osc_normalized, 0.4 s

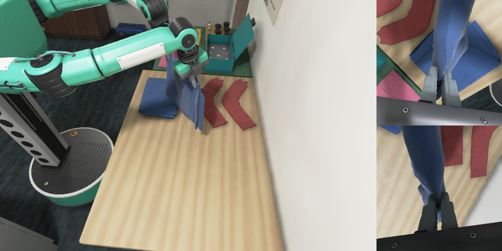R 853 -82 309, 23 16 -96, 78 56 28, 7. L 732 82 310, 20 15 -97, -79 -56 -25, 8. Base. Camera 867 -693 804, -4 63 -77, 100 9 3

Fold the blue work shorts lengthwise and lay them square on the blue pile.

[0.009, 0.187, 0.002, 0.057, -0.086, -0.244, 0.92, 0.184, 0.285, -0.001, 0.044, -0.089, -0.241, 0.91, 0.000, 0.000, 0.000]
